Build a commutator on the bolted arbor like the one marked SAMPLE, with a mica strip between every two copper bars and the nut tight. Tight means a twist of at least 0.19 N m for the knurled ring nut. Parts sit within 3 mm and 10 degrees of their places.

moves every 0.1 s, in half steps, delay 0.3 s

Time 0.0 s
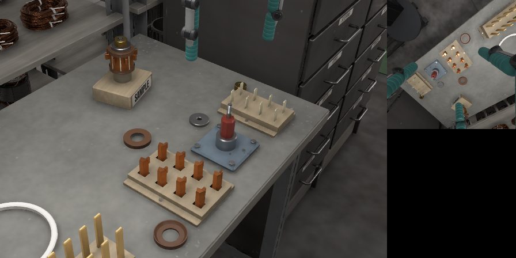C538 R513584408501600500450500413128e571500408

hold
R496504495500502500500
R491508489500506500460
R474526468500516500460
R453550444500526500460
R441580429501532502460
R439608430501534502460
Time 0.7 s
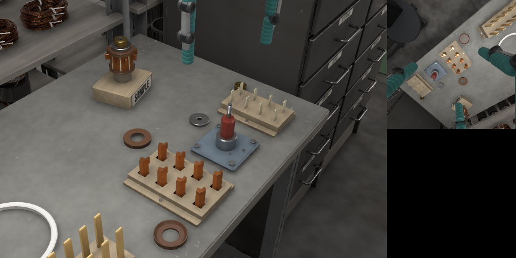C538 R511585406500600500447500415127e570501407

R455622447501526502465
R475626469499514503500
R488610487498506505500
R496586500
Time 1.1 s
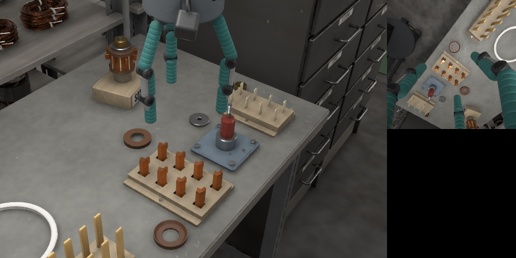C538 R501601394501600500431501428100e558512399

R498556501
R500530500
R500512500
hold
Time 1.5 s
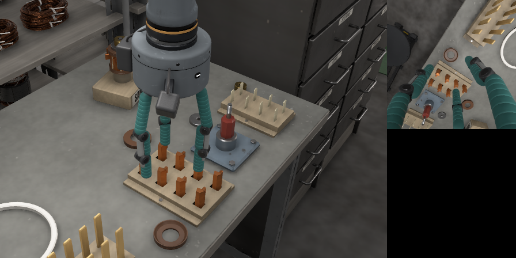C538 R498625390501600500426501433074e550523395

hold
hold
R500504500
R500514500e499516498
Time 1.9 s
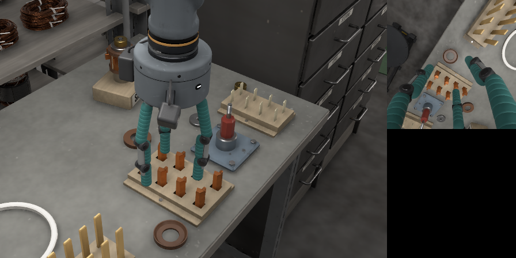C538 R498629390500600500426500433074e549524395

R500530500e501532497
R500542500e499544498
R500550500e497548499
R500552500e497550499
R500550500e497548499
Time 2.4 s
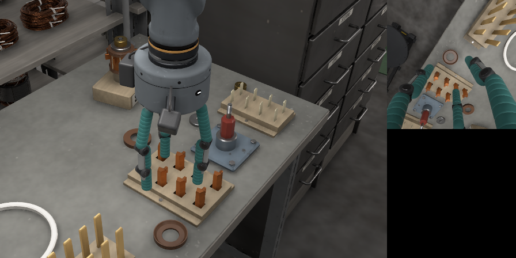C538 R498631390500600500426500433074e549527395

R500544500e498544501
R500542500e500542500
R500544500e500544500
R500544500e498546501
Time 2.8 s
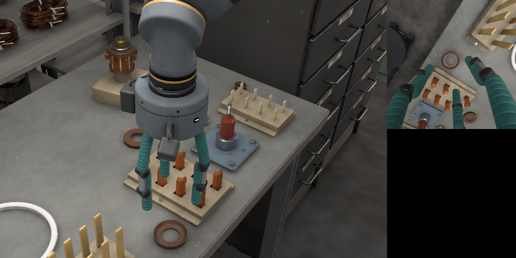C538 R498643390500600500426500433074e549538395

R500544500e500546500
R500542500e500544500
R500534500e502540499
R500522500e503528501
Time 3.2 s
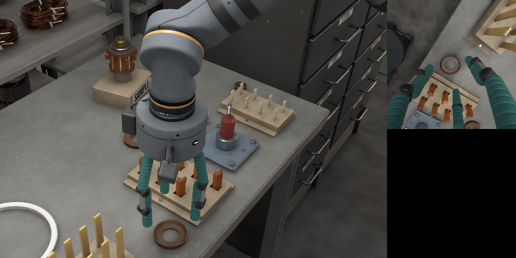C538 R498653390500600500426500433074e549547395

hold
hold
hold
hold
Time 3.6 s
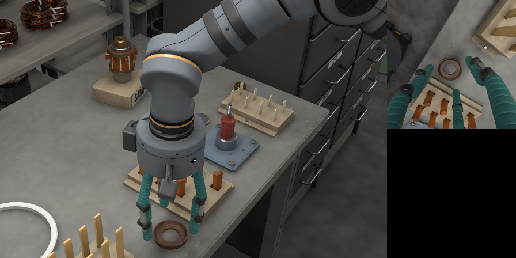C538 R498660390500600500426500433074e549555395

hold
R502504504
R503508507
R504518509502500499500
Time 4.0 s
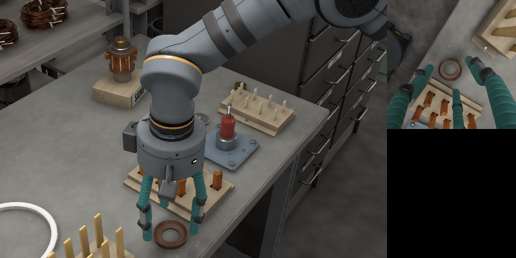C538 R498660390500600500426500433074e549556395

R503528507
R502534504
R501532502
R500522500
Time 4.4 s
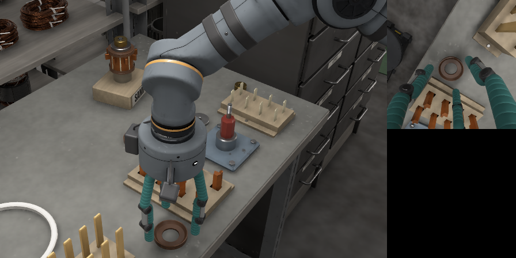C538 R499663391500600500426500433074e549556395

R500510500500500500460
R500504500500500500460
R500500500500500500460
R500500500500500500460
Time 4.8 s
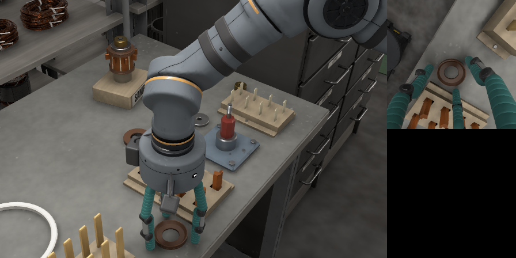C538 R499669391500600501426501433074e547560395

R500500500500500500460
R500500500500500500490
R500500500498500501490
R500500500498500501490
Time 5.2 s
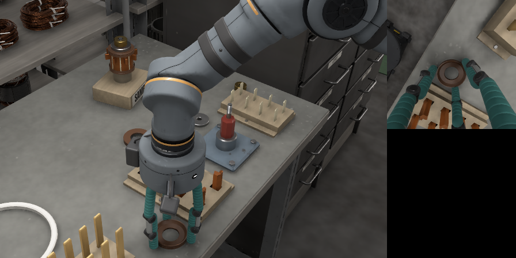C538 R499669391500600501426501433059e547560395

R500500500500500500500
R500494500
R500482500
R506456509500504500500
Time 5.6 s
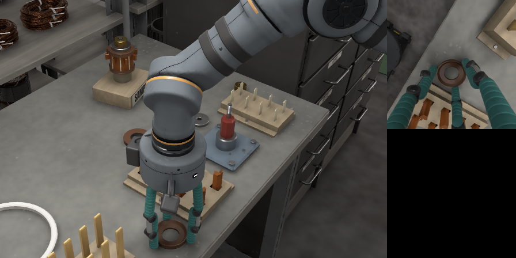C538 R499669391500600500426500433059e547560396

R514430523500510500500
R526402554500522500500
R538390582499532498500
R549398603499540498500
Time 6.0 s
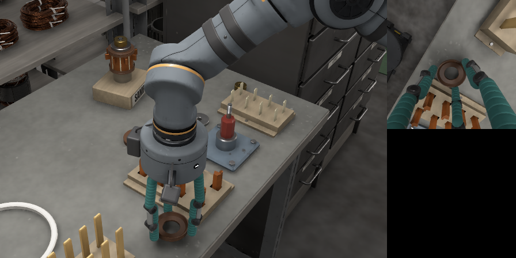C538 R499665392500600500425500433059e548557396

R554420616500546496500
R555452620500548496500
R555478620501548497500
R555494620501548497500
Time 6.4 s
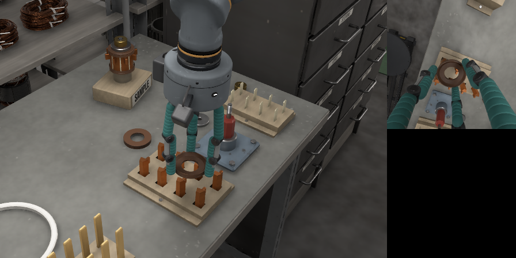C538 R508641411498600500411498455059e560541405

R553498614501546497500
R545500598501540497500
R535504576502530499500
R522516547502518499500
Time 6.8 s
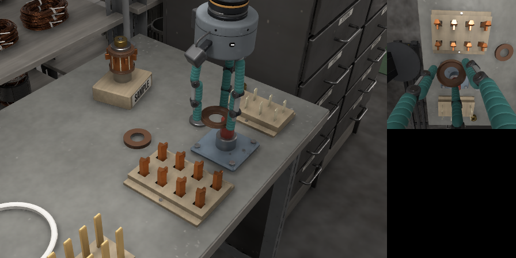C538 R519636436500600500401500489058e569534419

R511530521500510500500
R503542507
R500546500
R499532498
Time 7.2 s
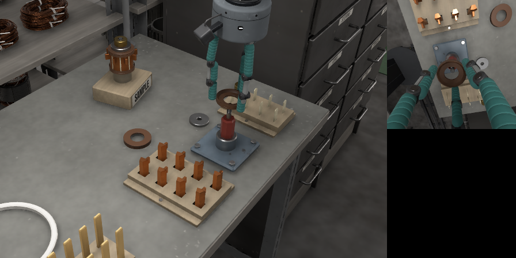C538 R526638451500600500400500509058e572534428

R500518500
hold
hold
hold
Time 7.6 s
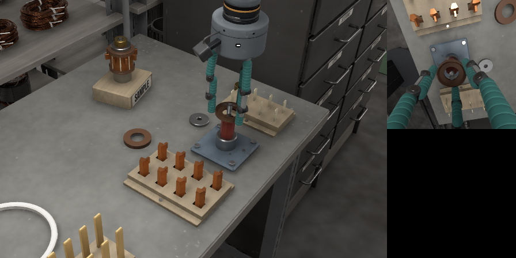C538 R526646451500600500400500510058e569537429

hold
R497502499502500499500
R496506500501500497500
R497516497
R497526499
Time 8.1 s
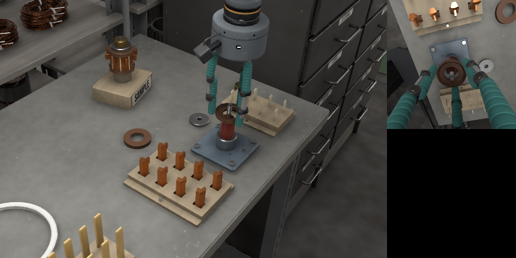C538 R526646451500600500400500510058e569537430

R500536500
R500540500
R500536500
R500528500
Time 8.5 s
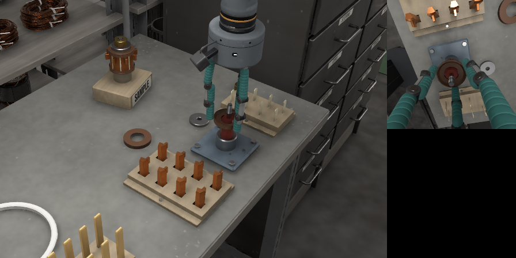C538 R525650451501600500400501510058e566539430

R500518500
R500510500500500500514
R499504498500500500509
hold
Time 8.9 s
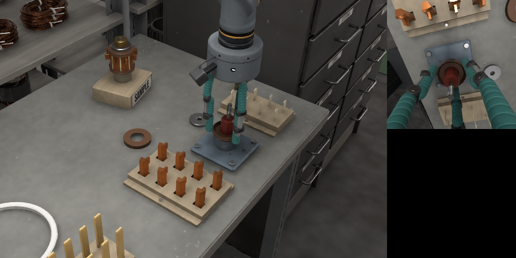C538 R526658451501600500400501510058e563542431

hold
hold
hold
R501492502
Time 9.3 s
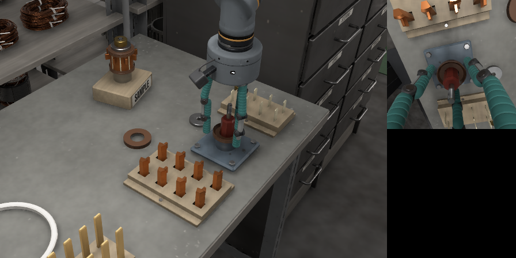C538 R525659451501600500400501510068e563543432

R501478502
R500448500
R501422497
R501412491
R500420478
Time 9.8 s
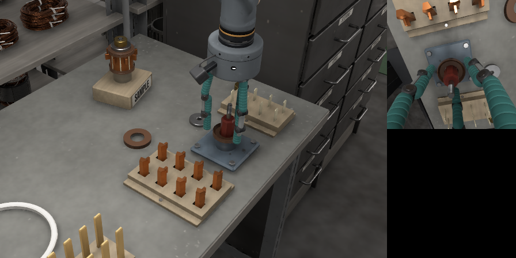C538 R526655451501600500400501510068e564542431

R493452447
R489490414500500500460
R488532392500500500460
R487560395500500500460
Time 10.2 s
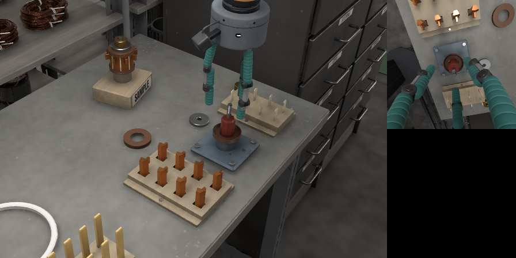C538 R525638448500600500400500510068e571534427

R492572421500500500460
R494568453498500501461
R498548479
R498526496
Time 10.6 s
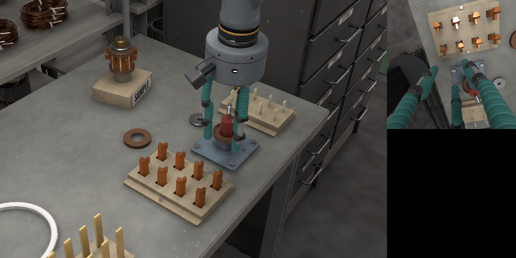C538 R523646426501600501400501510050e569535415

R500510500
hold
hold
R501504502
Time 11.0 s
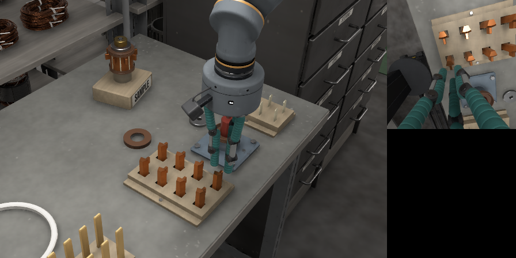C538 R522655422501600500400501510016e564539412

R499510503e497508497
R499518503e493512499
R500524500500498500500e490512502
R500520500e491510499
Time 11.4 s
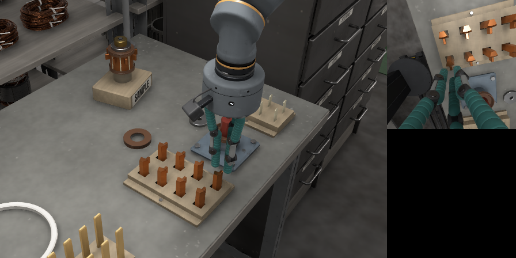C538 R522656422500600500400500510016e563539412

R500512500498500501484
hold
hold
hold
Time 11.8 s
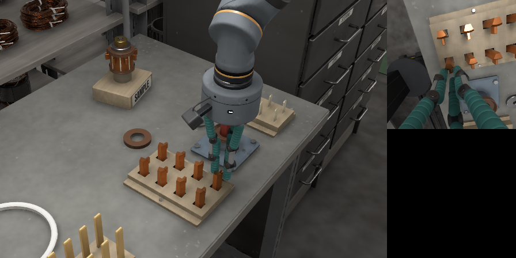C538 R522660422501600500400501509016e561542412

R500500500
hold
hold
R500492500
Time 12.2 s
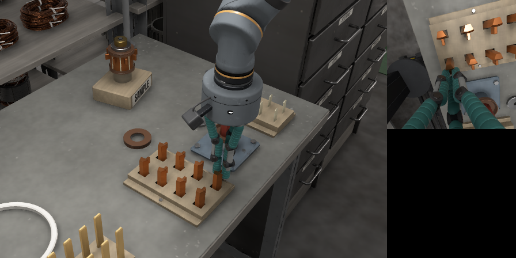C538 R522660422500600499400500509007e561542413

R500480500500498500500
R501460502500490500500
R503444503500476500500
R503446507500450500500
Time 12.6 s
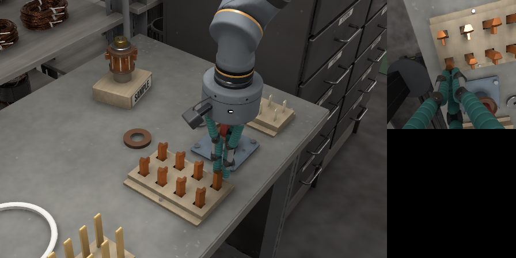C538 R522659422500600499400500509007e562542413

R504462509502426499500
R505482513500410500500
R505496513499400498500
R505500513499396498500
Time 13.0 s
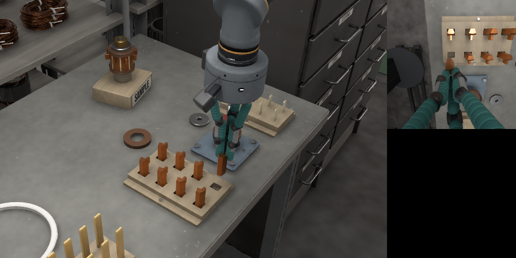C538 R523649423500600500402499481007e567537412

R505500513500396500500
R505500513498396501500
R505500513498396501500
R505500513500394500500
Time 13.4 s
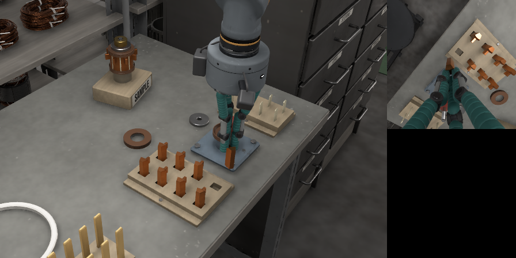C538 R524647426500600500441500419007e568535416

R505500513500394500500
R505500513500394500500
R505500513498396501500
R505500513500396500500
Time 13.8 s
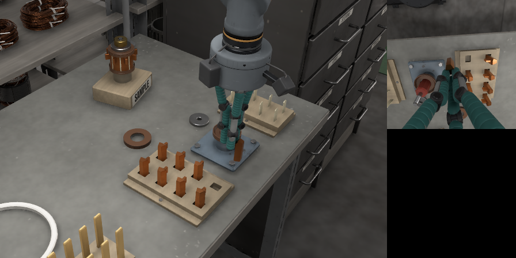C538 R525647429500600499516499401007e569534420

R505500513500394500500
R505500513500394500500
R508500514500396500500
R508502514500394500500
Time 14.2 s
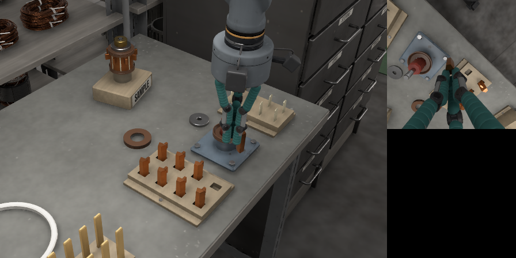C538 R526647431500600499575499434007e570533424

R505502513500396500500
R505502511500408500500
R504502509500422500500
R502502506500448500500
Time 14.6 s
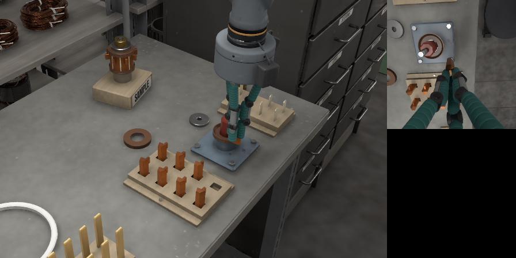C538 R527648435501600499599500517007e571533428

R502500504500474500500
R501500502500490500500
hold
hold
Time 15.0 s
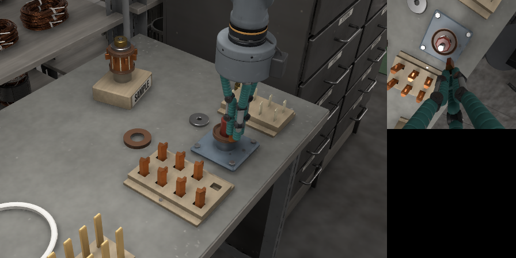C538 R528648436501600499580500560007e571534431

R499498503500498500500
R498498505
R497500510501498502500
R498500516
R499502518
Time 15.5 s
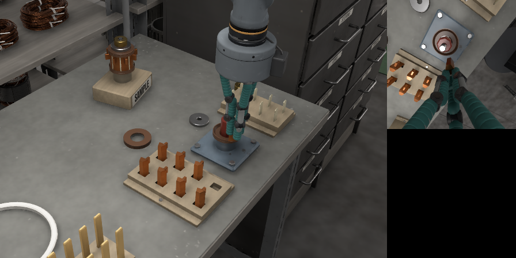C538 R528648437501600499577500564007e571534432

R498504516
R497510510
R498514505
R499512503
